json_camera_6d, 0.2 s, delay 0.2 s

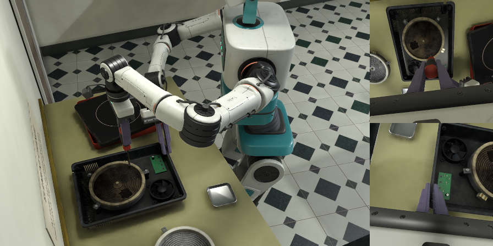R -67 100 1341, 16 96 24, -94 22 -25, 8. L -188 45 1155, 0 74 67, -40 -62 68, 27. Base. Camera 1035, 0 -74 -68
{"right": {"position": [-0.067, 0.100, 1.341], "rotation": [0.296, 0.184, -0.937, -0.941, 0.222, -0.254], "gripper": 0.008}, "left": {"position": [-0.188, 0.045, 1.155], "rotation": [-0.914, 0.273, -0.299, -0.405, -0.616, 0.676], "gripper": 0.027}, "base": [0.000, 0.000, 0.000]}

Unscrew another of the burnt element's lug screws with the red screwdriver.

{"right": {"position": [-0.065, 0.099, 1.342], "rotation": [0.304, 0.186, -0.934, -0.937, 0.237, -0.257], "gripper": 0.005}, "left": {"position": [-0.221, 0.046, 1.152], "rotation": [-0.901, -0.296, 0.316, 0.433, -0.605, 0.668], "gripper": 0.000}, "base": [0.000, 0.000, 0.000]}
